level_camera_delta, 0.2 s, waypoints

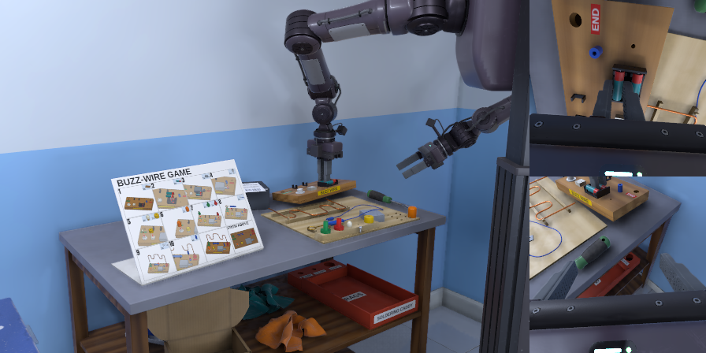R 438 372 1650, -84 55 7, 9 0 100, 110. L 186 397 1636, 2 100 1, 63 0 -77, 13. Base. Camera 459, 0 23 97, 100 0 0

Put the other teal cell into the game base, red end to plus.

R501499499500500500500 L521484451500476501540 B500500500
